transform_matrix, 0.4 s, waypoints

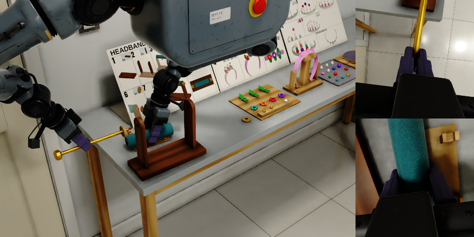R 395 -45 29, 4 37 -93, 99 -10 0, 46. L 281 224 177, -1 -50 -87, -100 3 0, 9. Base. Camera -713 546 909, 70 -45 -55, -56 -83 -3
right matrix: 0.097 0.995 0.037 0.395 0.923 -0.104 0.370 -0.045 0.372 -0.002 -0.928 0.029; gripper: 0.046
left matrix: -0.025 -1.000 -0.014 0.281 -0.865 0.028 -0.500 0.224 0.500 -0.001 -0.866 0.177; gripper: 0.009
base: 0.000 0.000 0.000

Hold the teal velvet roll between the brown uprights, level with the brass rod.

right matrix: 0.074 0.997 0.031 0.383 0.925 -0.080 0.371 -0.045 0.372 0.001 -0.928 0.086; gripper: 0.036
left matrix: -0.025 -1.000 -0.013 0.281 -0.865 0.028 -0.501 0.224 0.501 -0.001 -0.866 0.178; gripper: 0.000
